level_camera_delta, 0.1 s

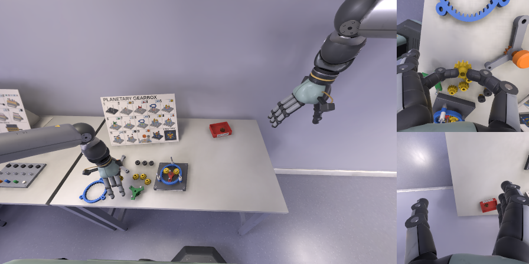R 337 347 385, 0 100 0, -100 0 2, 126, tips 0 -75 145, 23 74 147, 0 74 147, -23 74 147. L -385 679 325, 1 100 -2, -29 3 96, 11, tips 0 15 128, 23 -81 144, 0 -14 130, -23 -84 142. Base. Camera 744, 0 73 68, 100 0 0

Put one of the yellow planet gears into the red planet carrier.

R500500500i500500500m500500500 L539473501500491501489t500495498i500502501m500509495r500503501 B500500500
